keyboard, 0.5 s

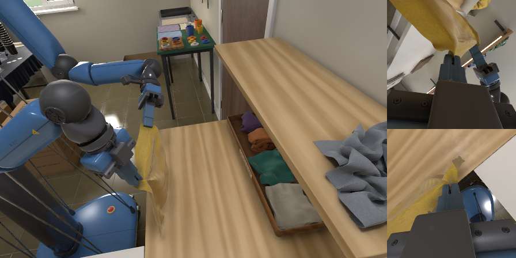R -170 394 298, 26 97 0, -40 11 -91, 2. L -177 405 514, -1 41 -91, 54 -77 -35, 2. Base. Camera 668, -5 65 76, 100 8 0

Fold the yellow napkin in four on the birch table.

R> d6 f21 s10 z2 L> d6 f17 s10 x2
